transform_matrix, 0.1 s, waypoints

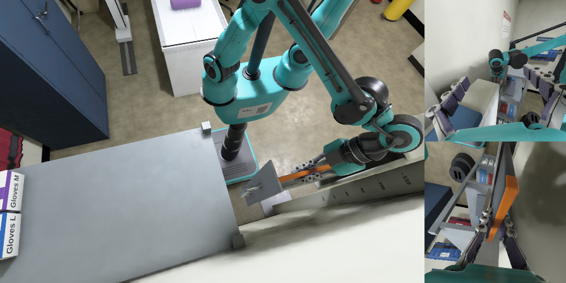R 505 -62 42, 2 -47 -89, 100 0 2, 13. L 438 243 296, 33 -94 -7, -90 -34 26, 116. Camera 569 -372 626, -37 13 -92, 26 97 3
right matrix: 0.009 1.000 0.016 0.505 0.885 0.000 -0.465 -0.062 -0.465 0.018 -0.885 0.042; gripper: 0.013
left matrix: 0.266 -0.905 0.333 0.438 0.023 -0.339 -0.940 0.243 0.964 0.258 -0.069 0.296; gripper: 0.116

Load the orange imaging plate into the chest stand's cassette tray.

right matrix: 0.015 0.999 0.029 0.505 0.887 0.000 -0.461 -0.061 -0.461 0.033 -0.887 0.042; gripper: 0.049
left matrix: 0.265 -0.905 0.333 0.438 0.022 -0.340 -0.940 0.243 0.964 0.257 -0.070 0.296
